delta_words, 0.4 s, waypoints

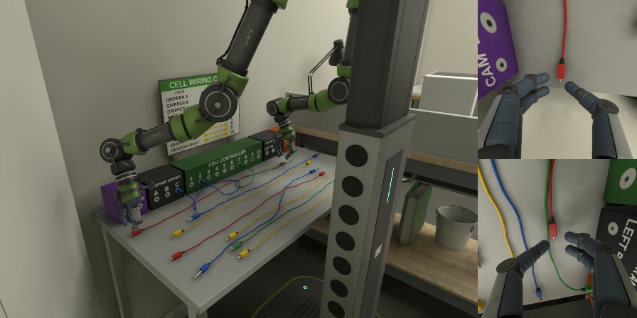R 206 549 1388, -6 99 13, -73 -13 67, 23, tips 0 -20 146, 12 19 147, -12 20 146. L -348 551 827, -13 99 7, 67 14 -73, 23, tips 0 20 145, 12 -20 147, -12 -19 146. Base. Camera 1397, -1 38 93, 100 2 0

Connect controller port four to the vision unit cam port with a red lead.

R right 1 down 4 away 9 tipnear 1 close 2t500502499i500499499m500499499 L right 2 down 2 away 2 tipaway 0 close 1t500501500i500500500m500500500 B500500500
